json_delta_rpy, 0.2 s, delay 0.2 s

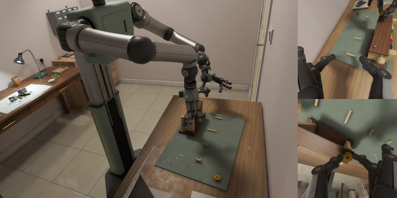R 506 -1 143, 1 -3 -100, 53 -84 3, 22, tips 0 -20 144, 23 89 140, 0 20 146, -23 89 140. L 561 225 147, 46 -68 -57, -89 -35 -30, 62, tips 0 40 145, 23 -102 129, 0 -39 146, -23 -96 134. Base. Camera 814 -811 762, -49 71 -51, 86 49 -15

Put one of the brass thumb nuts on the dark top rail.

{"right": {"grip": 0.05}, "left": {"position": {"x": 0.1, "y": -0.3, "z": -0.2}, "grip": 0.50}}
